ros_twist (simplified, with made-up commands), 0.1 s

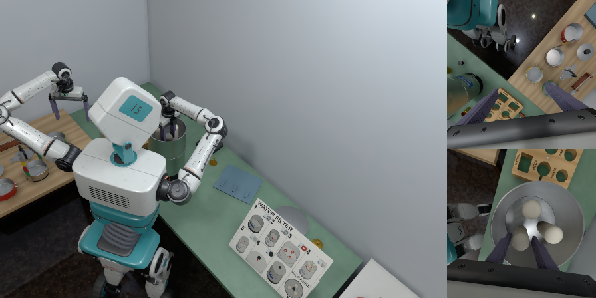R 459 -26 280, 1 1 -100, 94 -35 1, 56. L 302 386 406, 0 0 -100, -32 95 0, 128. Base. Camera -756 -521 1586, 69 11 -72, 28 -95 11

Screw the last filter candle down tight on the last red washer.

right_twist: {linear: {x: -0.005, y: 0.004, z: -0.004}, angular: {x: 0.00, y: 0.00, z: 1.97}}
right_gripper: {position: 0.056}
left_twist: {linear: {x: 0.000, y: 0.000, z: 0.000}, angular: {x: 0.00, y: 0.00, z: 0.00}}
left_gripper: {position: 0.128}
cmd_vel: {linear: {x: 0.000, y: 0.000}, angular: {z: 0.00}}
